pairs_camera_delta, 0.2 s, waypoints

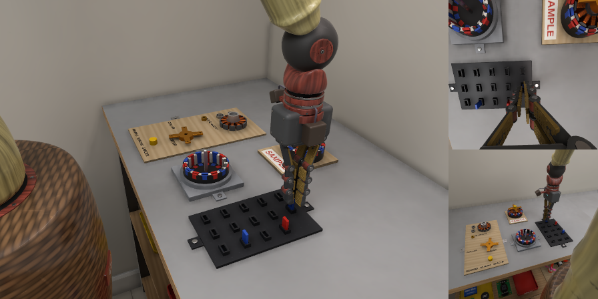R 128 82 694, 0 86 51, 91 -22 36, 4. Camera 471, -1 -86 -51

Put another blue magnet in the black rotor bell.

position x=-13 y=-31 z=-4 rotation rx=+0.0 ry=+1.2 rz=+0.8 grip=-4
